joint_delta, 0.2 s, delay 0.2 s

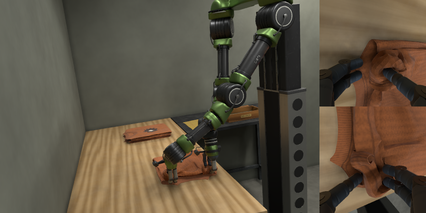R joints -47 7 76 10 -71 140, 369 59 38, -4 -40 -91, -9 -91 41, 33, tips 0 -26 146, 12 24 147, -12 24 147. L joints -2 32 28 65 -81 61, 575 52 37, -4 -40 -91, -9 -91 40, 33, tips 0 25 145, 12 -24 146, -12 -25 146. Torso joints 772. Base. Camera 934 1260 646, -27 -94 -20, -95 30 -12

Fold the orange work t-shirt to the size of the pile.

R493509491498502507501i500500500m500500500 L507496509496492502499t500500500i500500500m500500500 B500500500
